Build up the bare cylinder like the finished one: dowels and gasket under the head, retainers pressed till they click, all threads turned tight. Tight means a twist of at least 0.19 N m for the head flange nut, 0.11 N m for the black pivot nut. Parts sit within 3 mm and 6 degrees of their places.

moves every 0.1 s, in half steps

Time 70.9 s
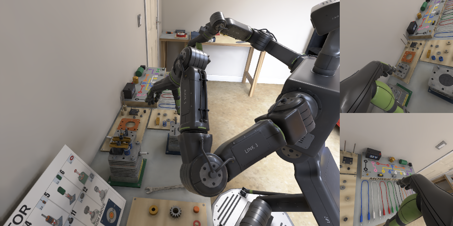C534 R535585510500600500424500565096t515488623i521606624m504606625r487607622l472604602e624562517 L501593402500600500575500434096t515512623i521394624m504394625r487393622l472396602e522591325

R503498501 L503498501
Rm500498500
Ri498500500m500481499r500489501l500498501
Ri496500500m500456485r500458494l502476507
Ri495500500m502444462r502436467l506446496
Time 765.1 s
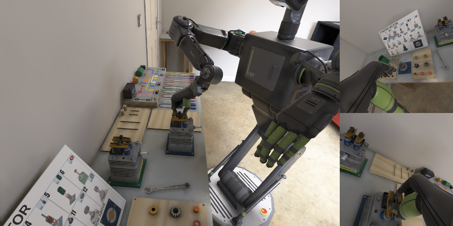C534 R515617422499600498408500538002t516535624i516559625m507545563r490543556l478542551e514542481 L565577335500600501591500542096t515512623i521394624m504394625r487393622l472396602e644575323

R504500500504484502500t500504499i500496499
R504500502502464502500t500499500i500501500
R502500502500444500500t500496500i500502500e495486540
R502498504500420500500t500495500i500503499
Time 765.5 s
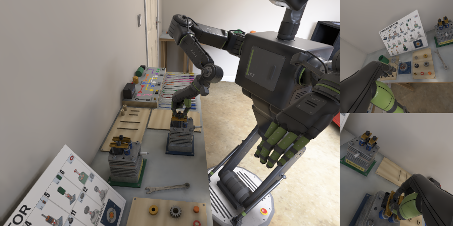C534 R515617422498600499401498513005t516534624i515562626m507545563r490543556l478542551e514541485 L565577334500600501591500542096t515512623i521394624m504394625r487393622l472396602e644575323

R502496504500404500500
R500496506500398500500t500498500e495496602
R500494504500398500500
R500494504500402500500m500500502r500499502l500499501e507500592
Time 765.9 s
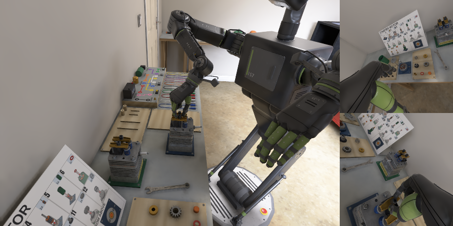C534 R515617422499600499418498443009t516530624i515563625m507545563r490543556l478542551e513540506 L565577335500600501591500542096t515512623i521394624m504394625r487393622l472396602e644575323

R498494504498406500500m500499506r500498506l501498505
R498494502498422500500m500499504e513484546
R498494502498440500500r500499504e515470516
R500494500500450500500m500500502r500500502l500500502
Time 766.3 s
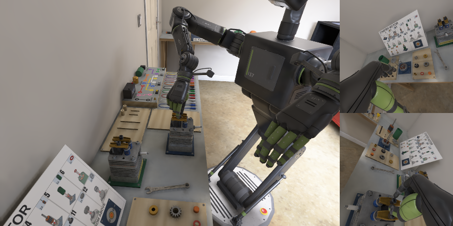C534 R515616423499600498464498407009t516530624i515564625m507544567r490541561l479539556e515536516 L565577334500600501591500542096t515512623i521394624m504394625r487393622l472396602e644575323

R500496500500452500500
R498496502500452500500r500500502l500500502e496514508
R498498502500452500500m500500502r500500502e485554521
R500500504500450500500r500500502l500500502e481580523
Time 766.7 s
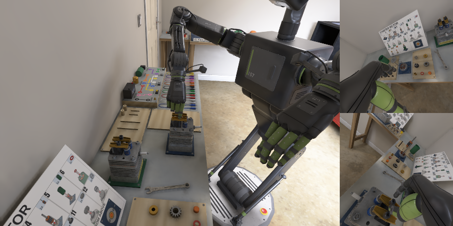C534 R514615422499600499499499400009t516530624i515564625m507544569r490541563l478539558e515539518 L565577334500600501591500542096t515512623i521394624m504394625r487393622l472396602e644575323

R500502504500448500500m500500502r500500502e482584515
R502500504500442500500t499500500m499500502l501500501e484588501
R502500502500426502500m499500502l501500501
R500502502500410502500m500500502
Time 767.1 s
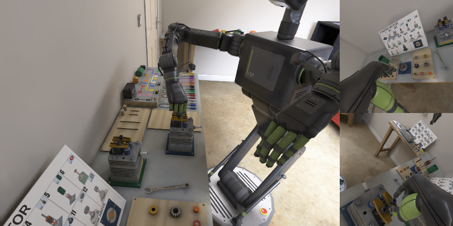C534 R514616423500600499543499410009t515530624i516564625m506544571r490541565l479539559e511557518 L565577335500600501591500542096t515512623i521394624m504394625r487393622l472396602e644575323

R500502500500400500500m500500502
R502502500500400500500m500500502r500499501
R502500500500410500500
R502498502500428500500m500500501
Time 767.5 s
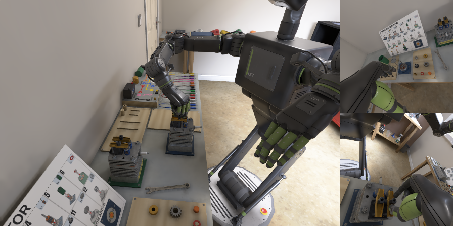C534 R514617422501600499592499460009t515530624i516564625m506544574r490540566l479539560e509564501 L565577334500600501591500542096t515512623i521394624m504394625r487393622l472396602e644575323

R502498504500460502500e499494458
R500498504500486502500
hold
hold
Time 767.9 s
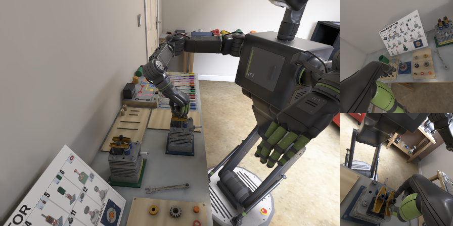C534 R514616422501600499597499478009t515530624i516564625m506543574r490540566l479539560e509563496 L565577334500600501591500542096t515512623i521394624m504394625r487393622l472396602e644575323

hold
hold
hold
R502500502
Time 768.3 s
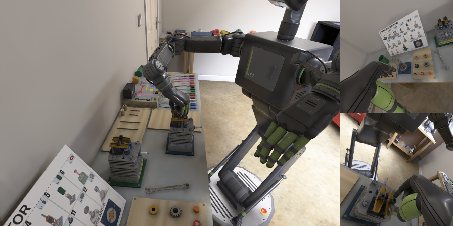C534 R514617422500600499597499477009t515530624i516564625m506543574r490540566l479539560e509563496 L565577334500600501591500542096t515512623i521394624m504394625r487393622l472396602e644575323

hold
hold
hold
R502498504500514500500t500504500i500497500
R502498504500526500500
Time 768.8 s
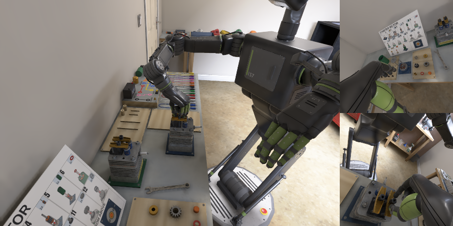C534 R514617422500600499596500470006t515532624i516563625m506543574r490540566l479539560e509563497 L565577334500600501591500542096t515512623i521394624m504394625r487393622l472396602e644575323

R500498504500520500500t500504500
R500498504498512500500t500504500i500497500
R502498502498528500500
R502498502500554500500t501500500i500501500
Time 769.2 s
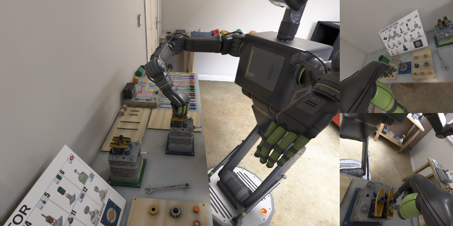C534 R514617422500600499588499452003t515534625i516561625m506544574r490540566l479539560e509564502 L565577334500600501591500542096t515512623i521394624m504394625r487393622l472396602e644575323

R502498504500578500500t501505498i501496499m500500499r500500499l500500499e506484570
R502498506498592500500t501511496i501491497m500500497r500500497l500500497
R502498504498588500500t502514495i502487496
R502498502498580500500m500500497r500500497l501500497e511456542
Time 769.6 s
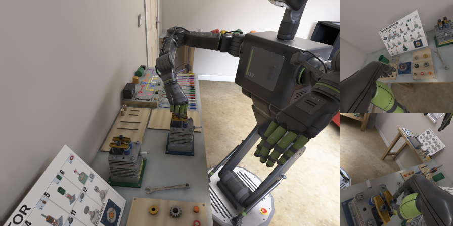C534 R514617422499600499542499409002t514535624i516560625m506544571r490540564l479539557e511560517 L565577335500600501591500542096t515512623i521394624m504394625r487393622l472396602e644575323

R502498502498574500500t503513496m500500497r500500497l501501498
R502498502498566500500m500500497r500500497l501501498e511448516
R502498502498562500500m500500497r500500497l500500498e510444500
R504498502500560498500m500500497r500500497l500500498
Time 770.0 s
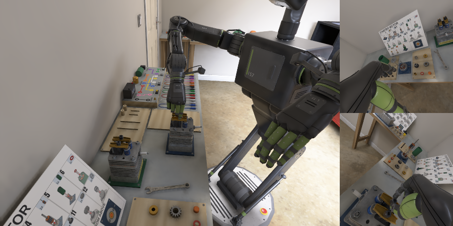C534 R514617422499600498494498400002t514535624i516560625m506544568r490540560l479540554e513548521 L565577334500600501591500542096t515512623i521394624m504394625r487393622l472396602e644575323

R504498502500560498500
R504498502500562500500m500500497r500501497l500501498
R502498502500564500500
R502498502498574500500t504512496m500500497l500501498e491506464
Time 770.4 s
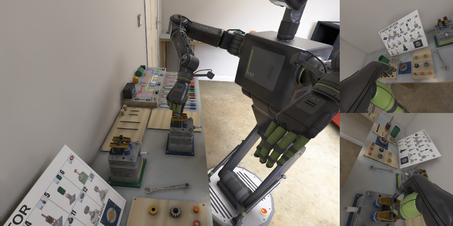C534 R515617422499600498450498414001t514536624i516560625m507544565r490540557l478541552e513546518 L565577334500600501591500542096t515512623i521394624m504394625r487393622l472396602e644575323

R504498502500588500500
R504498500500598500500m500501498r500501499l500501499
R502498500500602500500e493500398
R502498500500604500500
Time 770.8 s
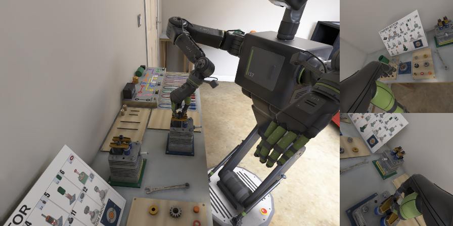C534 R515617422498600498405498468002t515536624i516560625m507545563r490541556l478542551e511546503 L565577335500600501591500542096t515512623i521394624m504394625r487393622l472396602e644575323

R502496498500604500500r499502499e505506394
R502498500502594500500
R502496500502580500500e514500424
R502496500502556500500e514484448
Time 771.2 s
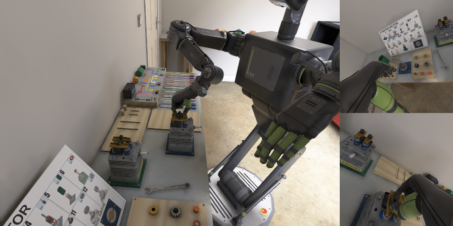C534 R515617422498600499405498531002t514536624i516560625m507545562r490543556l478542551e512547484 L565577334500600501591500542096t515512623i521394624m504394625r487393622l472396602e644575323

R502496502500528500500
R502496502
hold
hold
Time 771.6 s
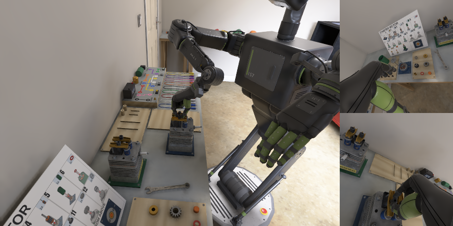C534 R515617422497600499408498538002t514536624i516560625m507545562r490543556l478542551e513546481 L565577335500600501591500542096t515512623i521394624m504394625r487393622l472396602e644575323

R502496502500494500500t502506498i501494498
R502496502500486500500t499500500i500499500
R502498502500466500500t500498500i500502500
R502498502502444500500t500497500i500502500e493486542
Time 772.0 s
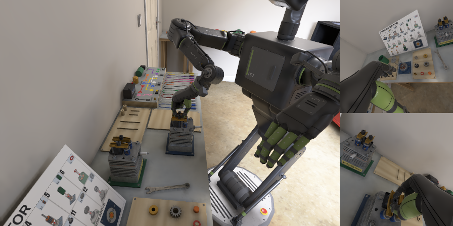C534 R515617422497600499402498520004t514534624i516562625m507545562r490543556l478542551e513545483 L565577334500600501591500542096t515512623i521394624m504394625r487393622l472396602e644575323

R500498506502420500500
R500498506500404500500e493488590
R500496506500396498500
R500496506500398500500t500499500m500500501e503498602
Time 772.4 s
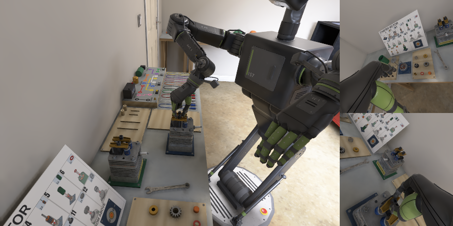C534 R515617422498600499413498451007t514532624i516563625m507545562r490543556l478542551e512543501 L565577335500600501591500542096t515512623i521394624m504394625r487393622l472396602e644575323

R500496504500402500500r500500501l500500501
R500494502500406500500t500498500m500500502r500498504l501498503
R498494502498422500500i499500500m500500502r500499504e514482548
R498496502498438498500t501498501m500499507r501497504l501498505
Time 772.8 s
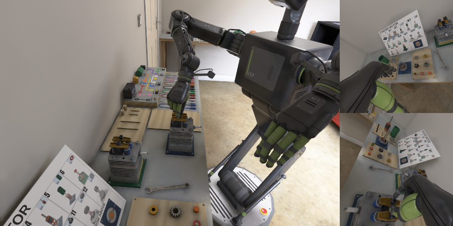C534 R515616422499600498460498408008t514531624i516563625m507545565r490541559l478540554e514541516 L565577335500600501591500542096t515512623i521394624m504394625r487393622l472396602e644575323

R500496502500446498500m500499504r500499505
R500498502500448500500m500498505l500500503
R498498502500450502500m500499504r500501503l500500502
R498498502500448502500r500500502l500500502e488550512
